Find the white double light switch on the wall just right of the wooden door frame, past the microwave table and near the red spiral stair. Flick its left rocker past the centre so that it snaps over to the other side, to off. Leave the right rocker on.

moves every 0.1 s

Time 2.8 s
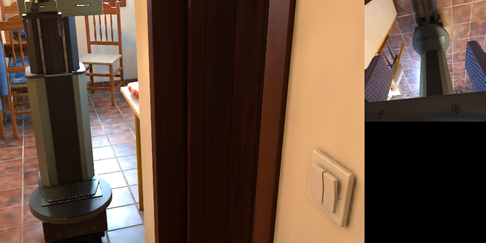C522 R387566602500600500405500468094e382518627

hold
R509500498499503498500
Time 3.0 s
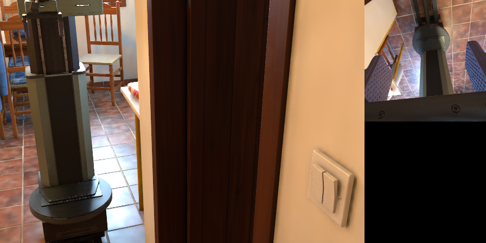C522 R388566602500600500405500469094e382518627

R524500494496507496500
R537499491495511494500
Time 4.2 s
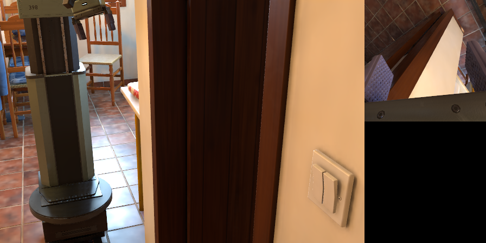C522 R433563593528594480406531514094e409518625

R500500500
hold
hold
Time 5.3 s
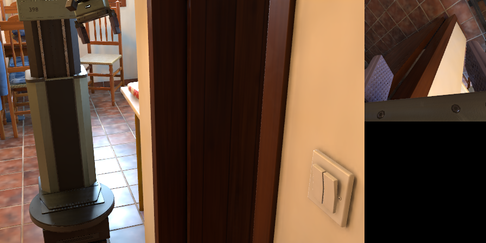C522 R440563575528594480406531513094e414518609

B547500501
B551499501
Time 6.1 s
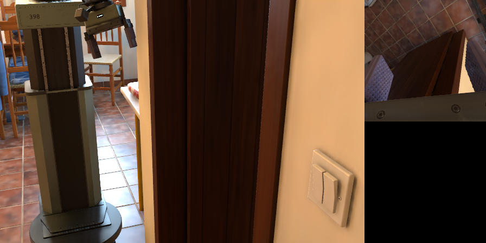C522 R457563526528594480406531512094e431518561

B571499502
B572498501
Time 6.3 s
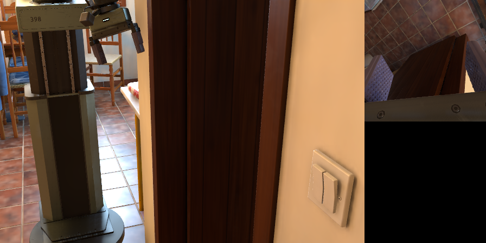C522 R463563511528594480406531512094e437518547

B573499501
B573499502
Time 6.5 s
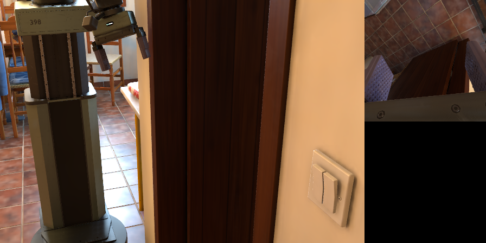C522 R468563496528594480406531512094e442518531

B572499502
B571499502
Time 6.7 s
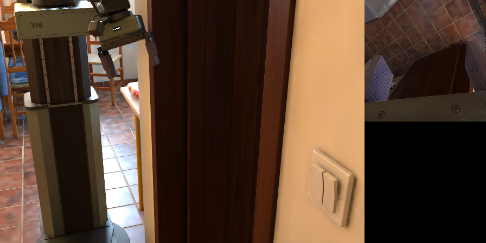C522 R474563481528594481406531512094e448518516

B570498502
B569498502
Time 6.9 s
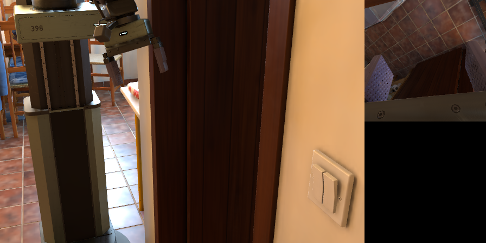C522 R479563466528594481405531511094e453518502

B567499501
B564499501
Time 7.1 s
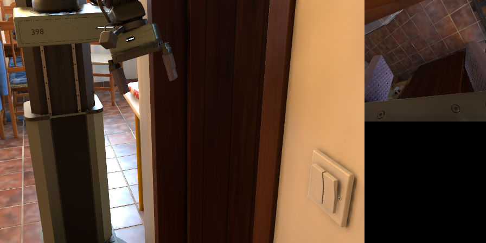C522 R484563453528594481405531511094e458518488

B560498502
B556498502
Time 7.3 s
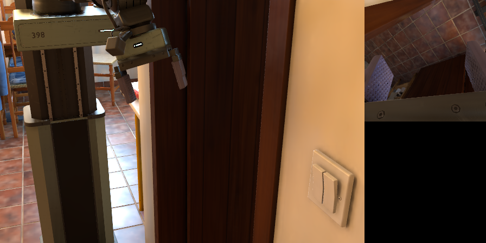C522 R488563440528594481405531511094e462518475

B553499501
B549499501
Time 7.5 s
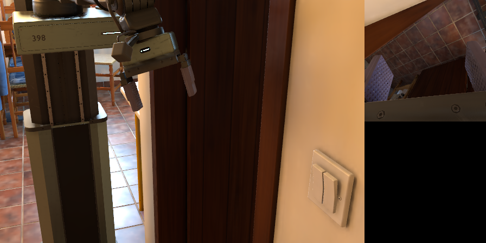C522 R493563430528594481405531511094e466518464

R500500500 B544498501
B539498501
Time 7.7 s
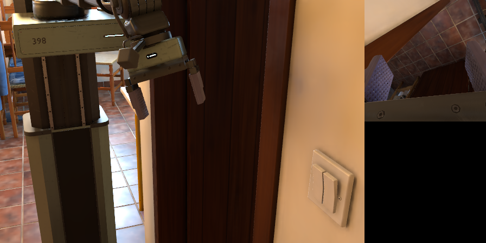C522 R495564421528594481405531511094e469518455

B534499501
B529500501
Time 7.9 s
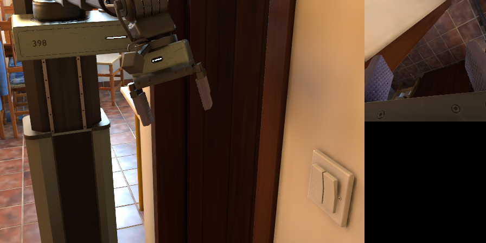C522 R498564414528594481405531510094e472518447

B523499501
B517499500
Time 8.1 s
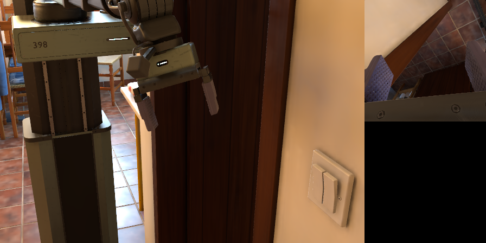C522 R500564410528594481405531510094e474518442

B512500500
B506500500
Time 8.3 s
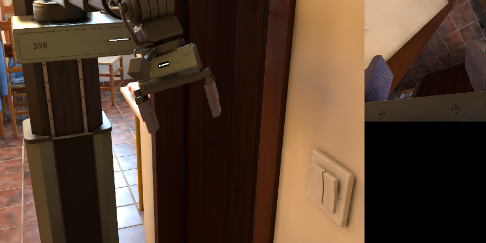C522 R501563408528594481405531510094e475518440

hold
hold
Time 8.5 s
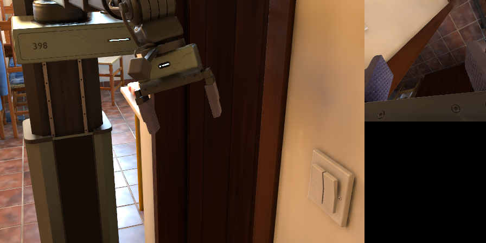C522 R500563408528594481405531510094e475518439

hold
hold
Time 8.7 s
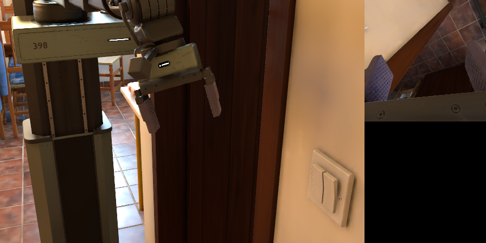C522 R500563408528594481405531510094e475518439

hold
hold
hold
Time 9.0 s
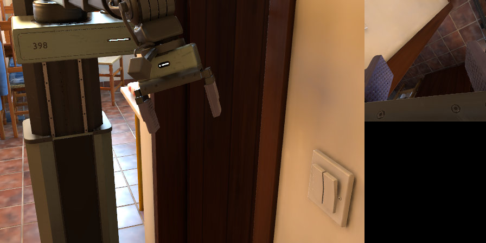C522 R500563408528594481405531510094e475518439

R500504500e500503500
R500509500e500509500
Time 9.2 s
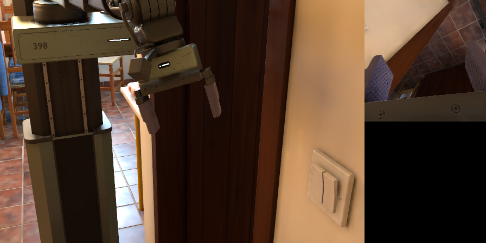C522 R500564408528594481405531510094e475518439

R500515500e500515500
R500520500e500519500
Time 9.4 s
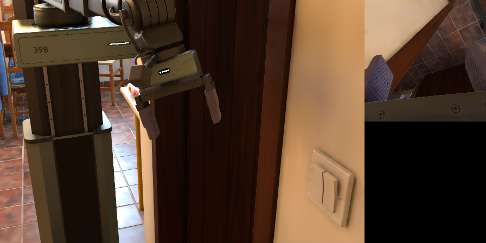C522 R500567408528594481405531510094e475521439

R500525500e501522499
R500529500e502522498
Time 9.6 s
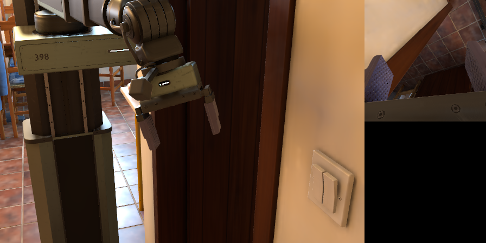C522 R500572408528594481405530510094e475526439

R500528500e502522498
R500528500e501522499
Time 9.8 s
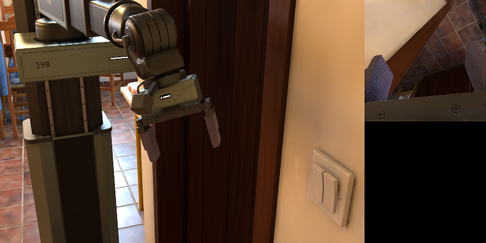C522 R500577408527594481405530511094e475531439

R500527500e501522499
R500527500e500522500
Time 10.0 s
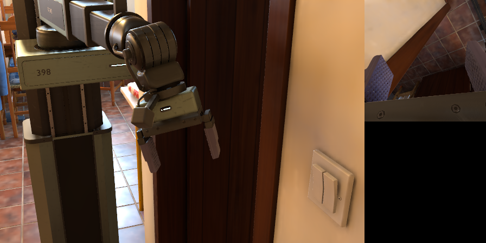C522 R500582408527594481405530511094e476536439

R500528500e501522499
R500527500e501522500
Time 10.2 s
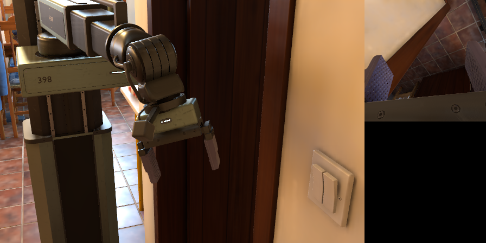C522 R500587408527594482405530511094e476541439

R500528500e501522500
R500527500e500522500
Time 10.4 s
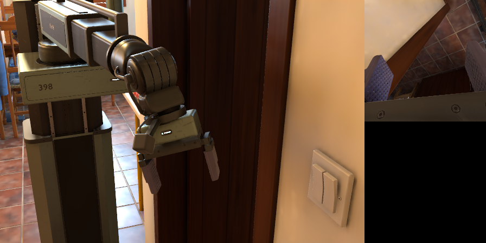C522 R500592408527594482405530511094e476546439

R500528500e500522500
R500527500e500522500
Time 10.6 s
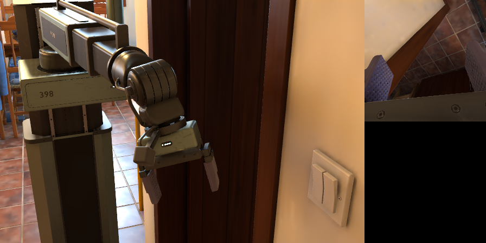C522 R500597408527594482405530511094e476551439

R500527500e500522500
R500527500e500522500
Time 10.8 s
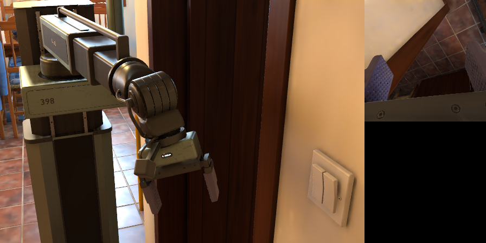C522 R500602408527594481405530511094e475556439

R500524500e499522500
R500519500e498520501
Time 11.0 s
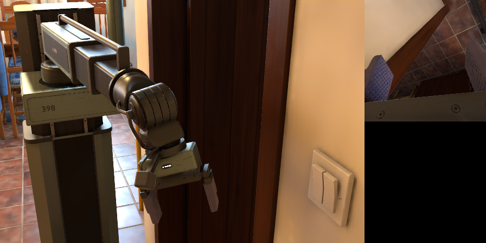C522 R500607408528594481405530510094e475561439

R500511500e499512501
hold
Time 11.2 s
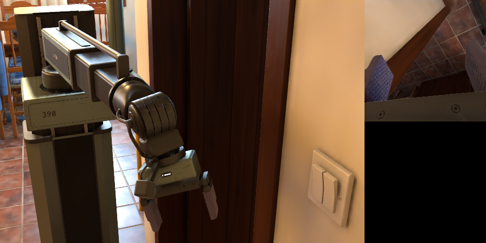C522 R500610408528594481405531510094e475564439

hold
hold
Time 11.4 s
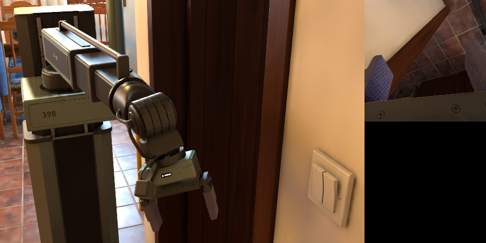C522 R500610408528594481405531510094e475564439

hold
R505500500503503497460
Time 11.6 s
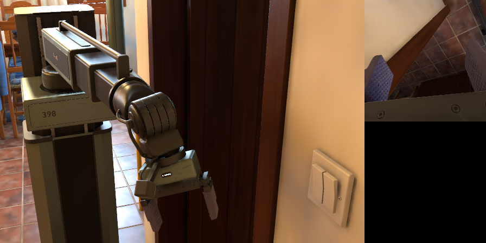C522 R501610408529594481406531511094e475564439

R511498500507506493460
R515497499510508490460
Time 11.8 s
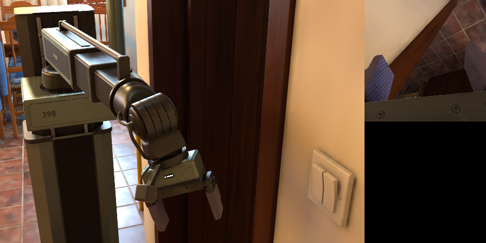C522 R504609408534593485409536518085e476564438

R517496499511509489460
R518495499511510489460
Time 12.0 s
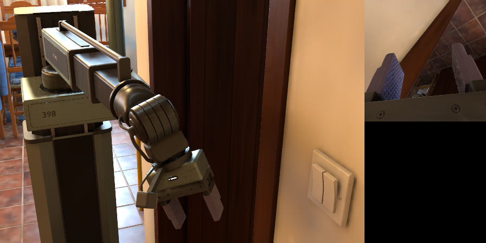C522 R508608407541591490414542528056e476564435

R518493499512510489460
R517492498513509489460
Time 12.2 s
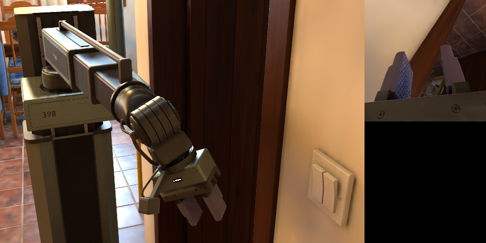C522 R511607407548588495420546539032e477564433

R517491498513508489461
R517490498513508489500
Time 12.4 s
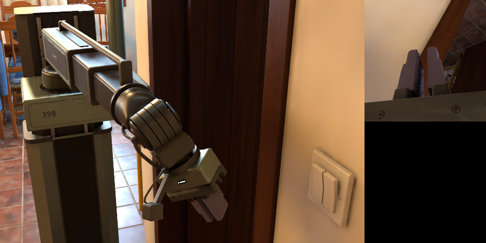C522 R515605407555584501427548548003e477564429

R516489498513508490500
R516489497514508490500
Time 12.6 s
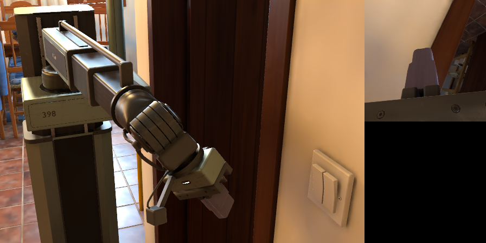C522 R519603406561579505434548558000e478564427

R516487497515508490500
R516486497515507490500
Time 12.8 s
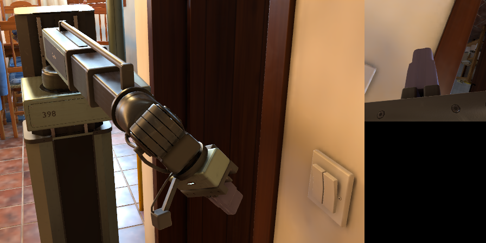C522 R522600405567573510441545567000e479564424

R515485496514507490500
R515485496515506490500
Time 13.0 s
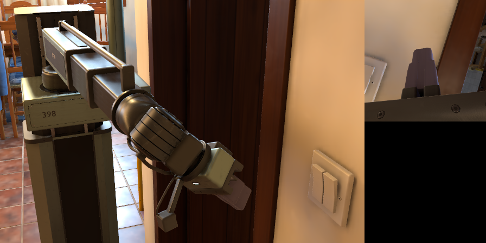C522 R526597404573567514448542575000e479564421

R514484496515506490500
R513483495515506491500
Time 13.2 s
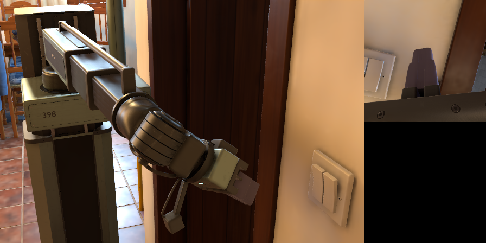C522 R529593403579559518454536581000e480564418

R513481495516505491500
R512480494516504491500
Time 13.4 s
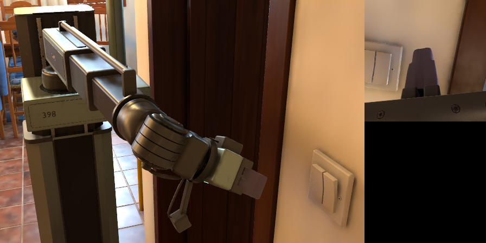C522 R532589402583551522460529587000e480564415

R511480494516504491500
R510479494516503491500
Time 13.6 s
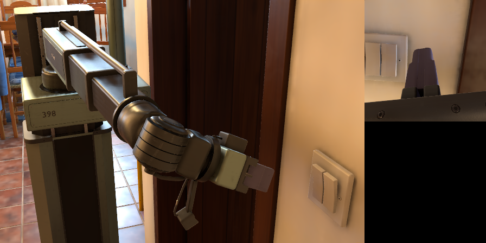C522 R534585401587542525464520591000e481564412

R509479493516503491500
R508480492515502492500
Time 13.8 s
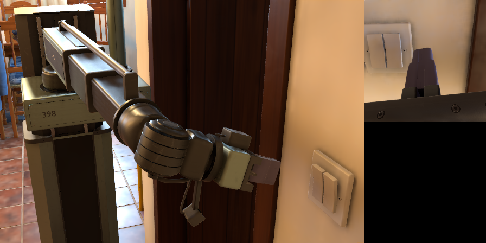C522 R536580399590533528467511594000e482564409

R506482493514501492500
R504486495511501494500
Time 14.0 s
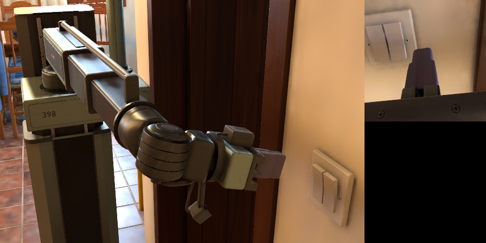C522 R537577398592526530468504595000e482564406

R503489496508501496500
hold
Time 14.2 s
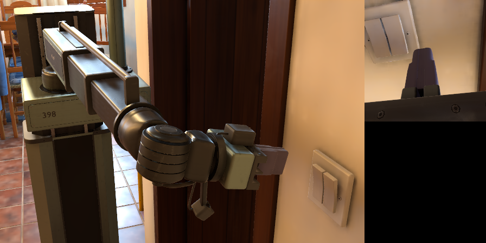C522 R538575397593522531468500595000e482564405

hold
hold
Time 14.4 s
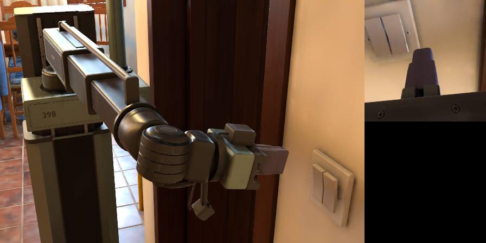C522 R538575397593522531468500595000e482564405

R506504495499500503500
R511509489498500506500
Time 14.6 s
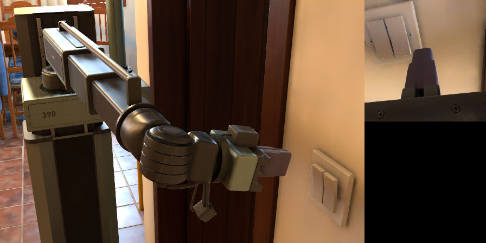C522 R539576396592524531468500595000e483564404

R514512485497500507500
R514512485497500507500
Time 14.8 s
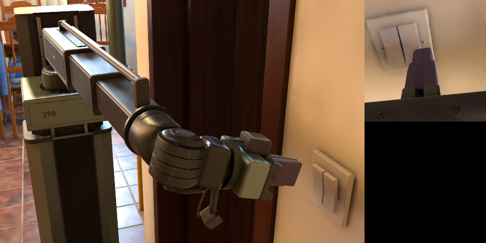C522 R542579392591530530468500595000e487564401

R512511489498500506500
R509507493499500504500
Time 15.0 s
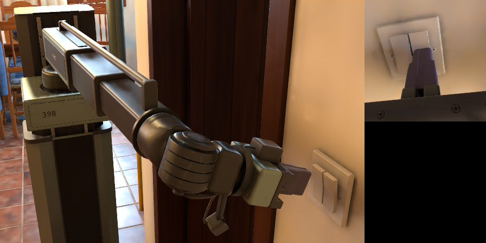C522 R545581390589534530468500595000e490564398

R506503498
R505502500
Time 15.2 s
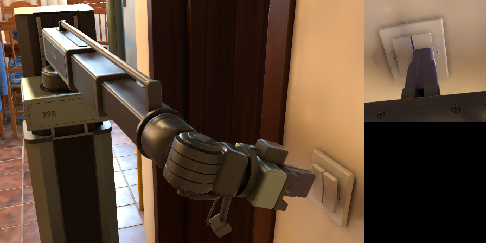C522 R546581390589535530468500595000e492564397

R505501502
R506500502
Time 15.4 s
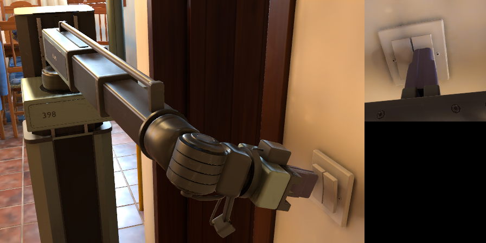C522 R547581390589535530468500595000e492565398

R506499502
R506500502
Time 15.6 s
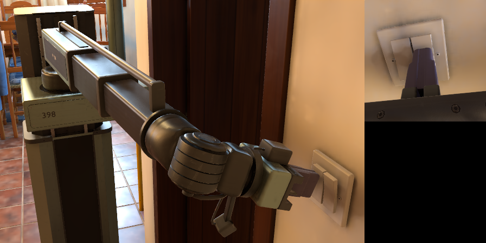C522 R548581390589534530468500595000e493564398

hold
hold
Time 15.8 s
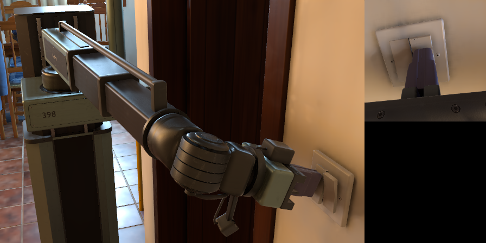C522 R548581390589535530468500595000e494564398

R494500498
R485500496500500501540
